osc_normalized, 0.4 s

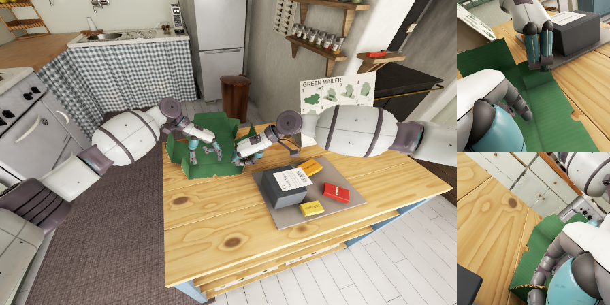R 659 -178 38, 18 14 -97, 8 99 15, 0, tips 25 46 132, 28 65 134, 8 55 90. L 729 -38 29, -26 -2 -97, 7 100 -4, 56, tips 21 -6 153, 21 -110 155, 9 -55 93. Base. Head -13 45. Camera 222 -18 571, 69 -16 -71, -22 -97 0

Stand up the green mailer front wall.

[0.000, 0.000, 0.000, 0.000, 0.000, 0.000, 1.00, -0.005, 0.009, -0.004, -0.005, -0.008, 0.002, 0.000, 0.002, -0.027, -0.004, -0.002, -0.127, 0.000, 0.000, 0.000, 0.05, 0.000, 0.000, 0.000, 0.000, 0.000, 0.000, 0.000, 0.000, 0.000, 0.000, 0.000, 0.000, 0.000, 0.000]
